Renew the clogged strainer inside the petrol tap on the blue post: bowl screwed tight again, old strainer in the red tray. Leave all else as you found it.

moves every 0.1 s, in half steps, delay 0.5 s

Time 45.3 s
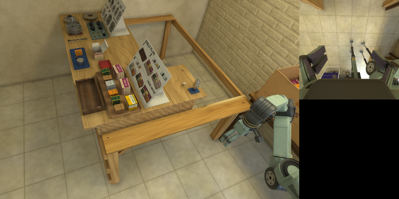C550 R620696356500600500591500540120e687679397

hold
B504500500
B513500500
B526500500
B539500500
B548500500
B556500500
B562500500
B563500500
B561500500
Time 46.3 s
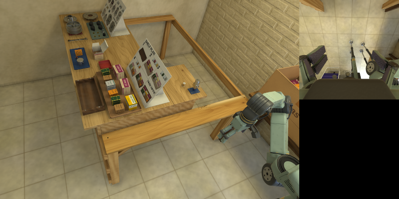C550 R616696366500600500591500540120e683679406

B557500500
B549500500
B541500500
B530500500
B517500500
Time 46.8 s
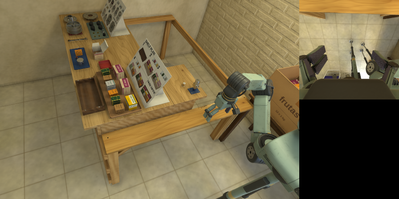C550 R602696396500600500591500540120e670679436

hold
hold
R506508526500480500460e518508505 B500500500
R510518557500456500460e534516511
R513526583500440500460e546522513
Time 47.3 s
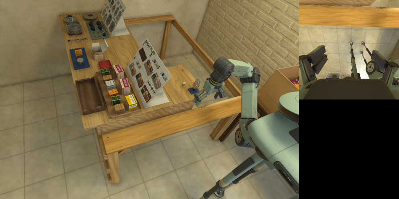C550 R594696414500600500591500540120e662679454

R514528591500432500460e548524513
R516530594500428500460e547526511
R515532597502426499464e543526511
R515530597503426501500e537524509
R516530599503424501500e535524508
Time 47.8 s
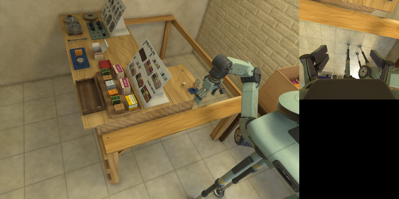C550 R596700425500600500577500564105e668682456

R516528585501436502500e526524508
R508516549500462500500e513514505
Re503504501
hold
hold
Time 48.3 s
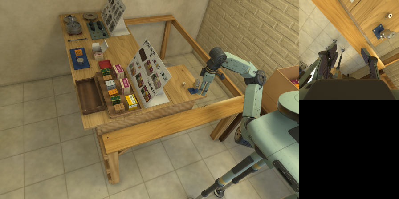C550 R600708451500600500517500599060e679690460

R500500500
R501500502502504499500
R502504508502524499500
R502506519501550502500
R504508527501570502500
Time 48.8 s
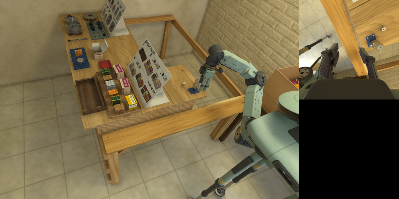C550 R601710457500600499500501600060e681692460

R506510532500584500500e522470476
R505510533500588500500e520466473
R506510535501590502500e514486487
R506510535501588502500e508500498
R506510535501590502500e504506503
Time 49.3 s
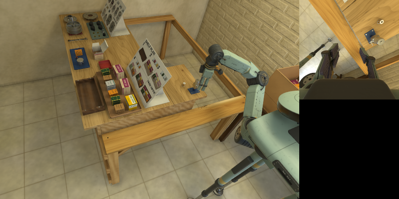C550 R602711461500600500533500594060e683689458

R506510532500590500500e503506501
R507510534500590500500e504500498
R506510535500590500500e502504504
R505510533501588502500e502498499
R505512533501588502500e499506503
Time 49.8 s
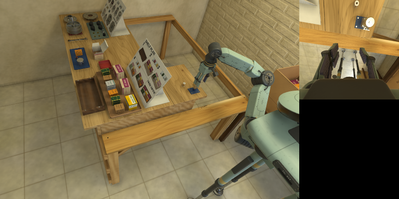C550 R603714471500600501593500537060e686685455

R506510535500588500500e497506504
R506510535500588500500e497502504
R505510533501590502500e498506505
R506510532501590502500e498502501
R507510534500588500500e497504504
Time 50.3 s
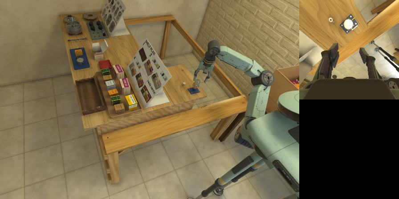C550 R604717480500600501589501454060e686686455

R505510533500588500500e494508507
R505510533500588500500e494500501
R505512533500588500500e495508504
R505508529503578501500e495512509
R504508522503560501500
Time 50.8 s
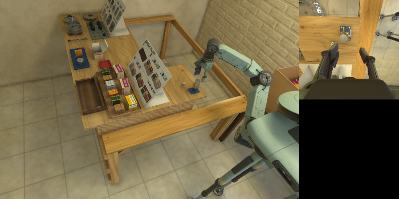C550 R606720490500600500524500403060e685687456

R502504514500538500500
R501500506500518500500
hold
hold
hold
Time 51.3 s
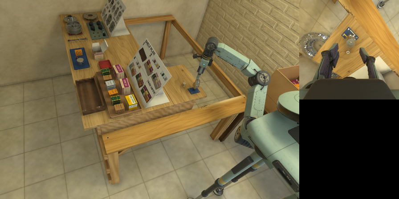C550 R607723498500600501452501412060e684689458

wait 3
R504522489500502500495
R508544479498506501486
R508556480
R504558489
R501548497
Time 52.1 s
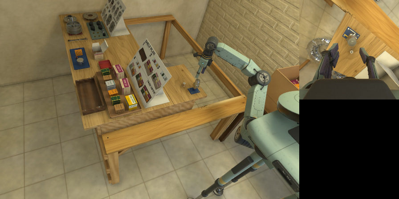C550 R607723498500600501446501416060e684688458

R500534500
R500518500
hold
hold
R500500500500502500460
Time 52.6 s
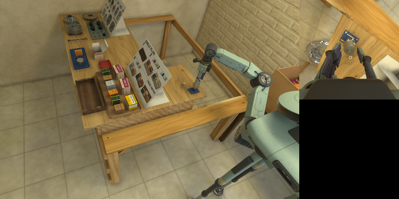C550 R609735495500600500443500418046e690693458

R500500500500502500460
R500500500500500500460
R500500500500498500461
hold
hold
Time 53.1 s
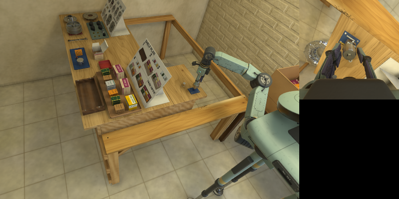C550 R609738495500600500443500418046e690694459

hold
hold
hold
hold
R501500502500496500500
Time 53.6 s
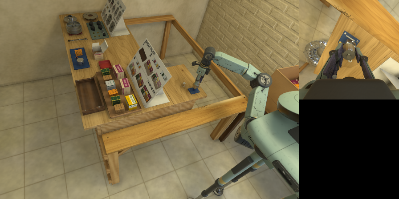C550 R608738495499600500443500418033e690694459

R501500502502484499500
R501500502502446499500
R501498502500410500500
R501498502500394500500
R501498502500392500500
R501498502500394500500
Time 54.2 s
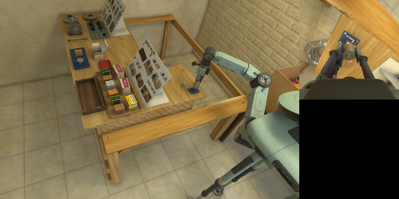C550 R608738495500600500445500416033e690695459

R501498502500392500500
R501498502500396500500e498500501
R498498501502396499500
R498498501502394499500e497508504
R498498501500392500500e501494497
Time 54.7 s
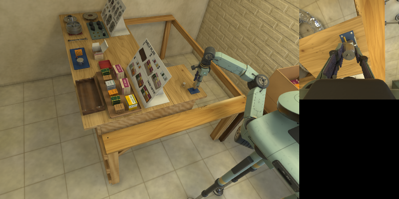C550 R609738495500600500527500404033e689702463

R500498500500392500500
R500498500500394500500e500500500
R500498500500394500500e500488496
R500498500500394500500
R500498500500394500500
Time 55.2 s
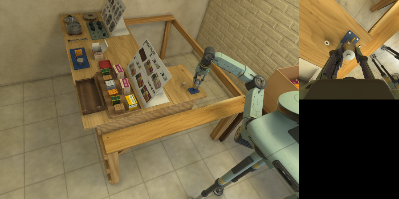C550 R609738495500600500596500471033e689703463

R500498500500400500500
R500498500500438500500
R500498500500478500500
hold
hold
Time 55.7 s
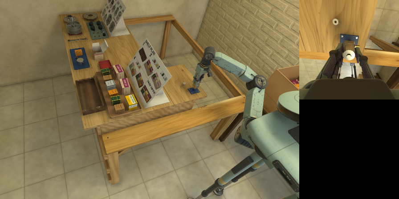C550 R609738495500600500576500565033e689705464

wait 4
R500496500500506500510
R500496500500518500500
R500498500500554500500
R500502500500590500500
R500500500500606500500
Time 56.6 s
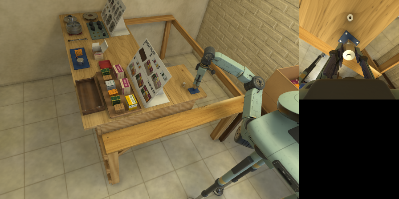C550 R609738495500600500547500588033e688707465

R500500500500610500500e507468486
R500500500500608500500
R500500500500610500500
R500500500501612502500
R500500500501610502500
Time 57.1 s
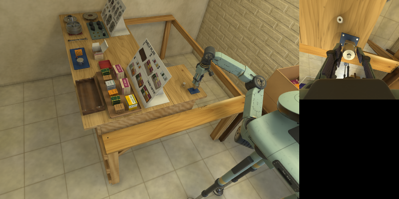C550 R609738495500600500589500546043e689703463

R502500499500612500500e502490495
R500498500500612500500
R500500500498610501500e500502500
R500500500500610500500e500502500
R500502500500608500500e502508504
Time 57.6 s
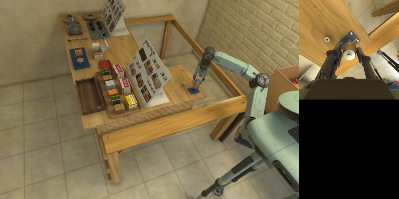C550 R609738495500600500585500447043e690694459

R499498498500608500500
R500500500500610500500e502500499
R500500500500610500500e501504502
R500502500501612502500e502508504
R500500500500610500500e500500500
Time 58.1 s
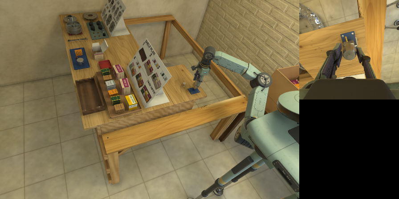C550 R609738495500600500497500400043e690694459

R500498500500610500500e498494496
R500498500500612500500e500500500
R500500500500610500500e500500500
R500502500500610500500e499504503
R500500500500608500500e500500500
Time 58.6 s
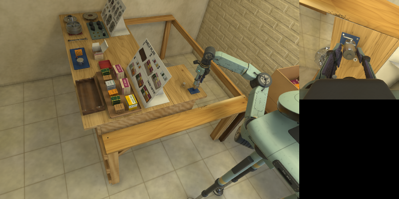C550 R609738495500600500412500452043e690694459

R500500500500612500500e501504502
R500500500500610500500
R500500500500612500500e499494498
R500498500500612500500e500500500
R500500500500602500500
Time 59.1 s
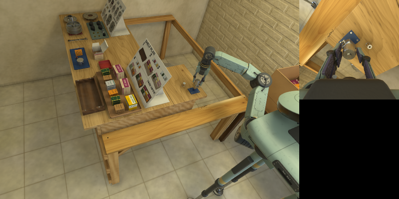C550 R609738495500600500415500552043e690694459

R500502500500564500500
R500500500500524500500
hold
hold
hold
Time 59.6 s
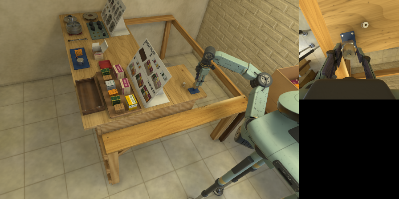C550 R609738495500600500500500600043e690692458

hold
hold
R500502500
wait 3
R500500500500494500483
R500500500500482500500
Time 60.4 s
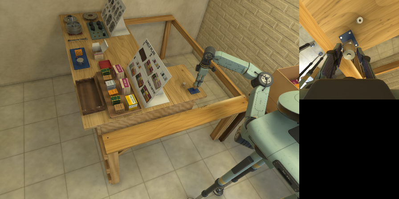C550 R609738495500600500510500599043e690691458

R500500500500446500500
R500500500500410500500
R498500501500392500500
R500500500500392500500
R500500500500390500491e499536516
R500500500500390500500
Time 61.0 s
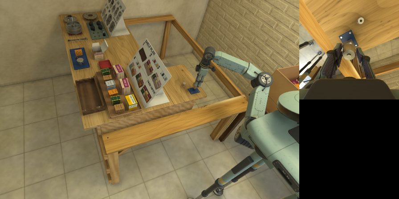C550 R609738495500600500499500600036e690693458

R500500500500390500500
R500500500500392500500e499506503
R500500500500388500500
R500500500500388500500e499506503
R502500499500388500500e501492497
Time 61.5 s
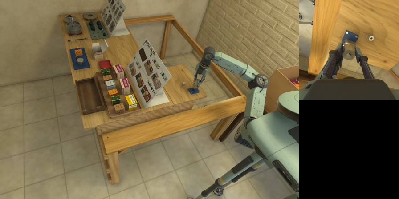C550 R609738495500600500415500552033e689702462

R502500499500388500500
R502500499500388500500e500500500
R500500500500390500500e499494498
R501500502500390500500
R501500502500390500500e499496498
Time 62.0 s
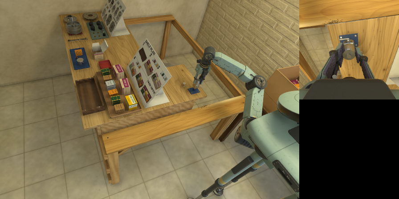C550 R608738495500600500411500454033e689703463

R501500502502392499500
R501500502502388499500e499506503
R501498502500390500500e501492497
R501498502500388500500
R501498502502388499500e500500500
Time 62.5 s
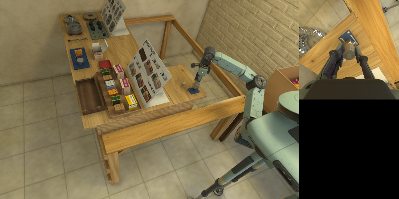C550 R608738495500600500495500400033e689703463

R501498502502390499500e501494497
R501498502502392499500
R499498503500392500500e501494497
R499498503500390500500
R499498503503388501500e499508503
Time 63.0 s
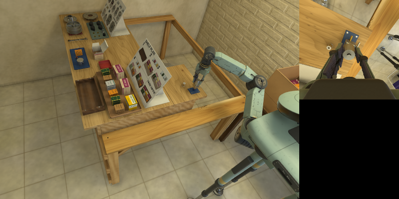C550 R609738495500600500585500447033e689704463

R498498501503388501500
R498498501500400500500e497510504
R498498501500436500500
hold
hold
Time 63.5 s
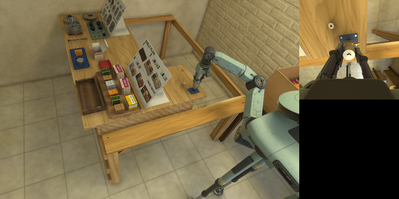C550 R609738495500600499589500546033e689704464

hold
R500500500501506502510
R500500500501518502500
R500500500500554500500
R498500501500590500500e504472489
